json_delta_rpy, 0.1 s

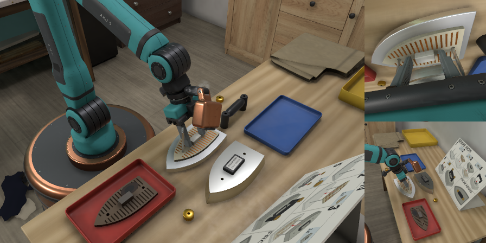R 583 68 42, 37 4 -93, -11 99 0, 52. Camera 1005 -390 668, -53 51 -68, 70 71 -1

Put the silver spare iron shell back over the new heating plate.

{"arm": {"position": {"x": -2.3, "y": -0.8, "z": 14.4}, "rotation": {"roll": 0.2, "pitch": -0.6, "yaw": 0.0}}}
